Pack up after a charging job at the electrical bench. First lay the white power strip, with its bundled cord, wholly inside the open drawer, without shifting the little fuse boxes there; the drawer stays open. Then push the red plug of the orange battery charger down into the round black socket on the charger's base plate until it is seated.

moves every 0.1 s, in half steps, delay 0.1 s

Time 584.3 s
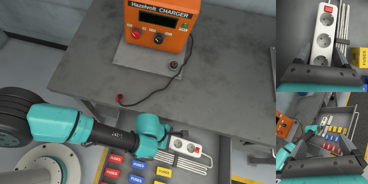C566 R477585221578554533523524406094 L544675270561576480468500405066

L499458498
L499440498
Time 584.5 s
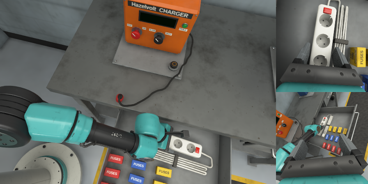C566 R477585221578554533523524406094 L544672269561576480468500405066

L500418496
L497408495
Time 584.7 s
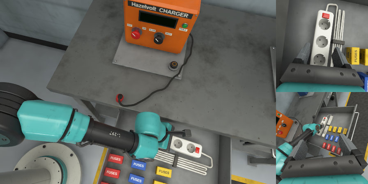C566 R477585221578554533523524406094 L544666269561576480468500405066

L486400494496502497500
L470408498495504496497
